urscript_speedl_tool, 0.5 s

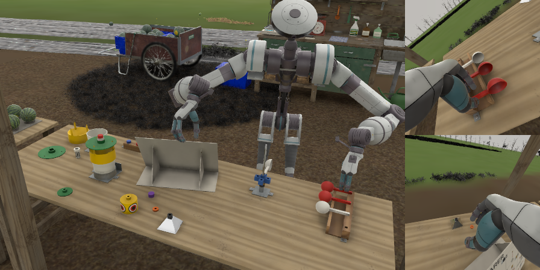R -52 743 1463, 20 93 -31, -85 1 -52, 50, tips 21 23 153, 30 93 154, 6 93 154. L 712 998 1456, -1 100 1, 41 -1 91, 24, tips 21 -35 153, 30 -80 154, 6 -80 154. Base. Camera 1085, 1 45 89, 100 -1 0

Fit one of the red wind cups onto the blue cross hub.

speedl(in_tool([0.000, 0.000, 0.000, 0.00, 0.00, 0.00]), a=5) # right
rq_move(147) # right
set_thumb([0.000, 0.000, 0.000]) # right
set_index([0.000, 0.000, 0.000]) # right
set_middle([0.000, 0.000, 0.000]) # right
speedl(in_tool([0.001, 0.001, 0.013, 0.00, 0.00, 0.00]), a=5) # left
rq_move(203) # left
set_thumb([0.000, 0.000, 0.000]) # left
set_index([0.000, 0.000, 0.000]) # left
set_middle([0.000, 0.000, 0.000]) # left
set_base([0.000, 0.000, 0.000])
